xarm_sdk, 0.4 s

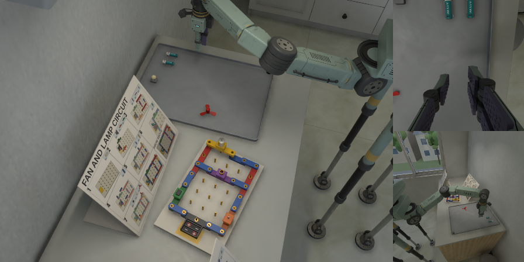R 843 -58 139, -1 0 -100, -5 -100 0, 28. Base. Camera 555 1098 1227, 14 -56 -82, -96 -28 3
arm.set_servo_cartesian([843.4, -57.6, 139.1, -179.8, 0.3, -3.0])
arm.set_gripper_position(201)
base.move(0.0, 0.0, 0.0)

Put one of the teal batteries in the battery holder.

arm.set_servo_cartesian([888.9, -146.4, 139.4, -179.8, -0.2, -1.2])
base.move(0.1, 0.0, 0.0)
